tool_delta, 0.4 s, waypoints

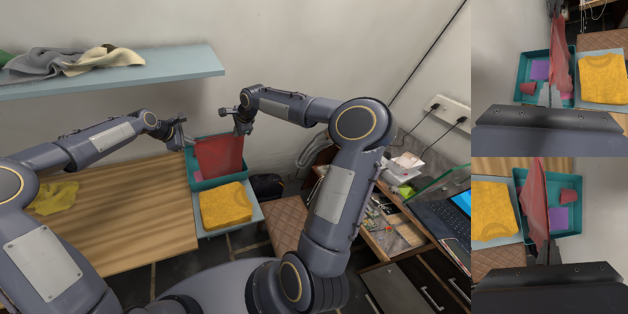R 1 473 578, -26 91 32, -26 -38 89, 3. L -178 476 526, 45 77 46, 25 38 -89, 2. Base. Camera 1570, 0 73 68, 100 0 0

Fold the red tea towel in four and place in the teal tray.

R494518535493500499497 L479480529507497504500 B500500500
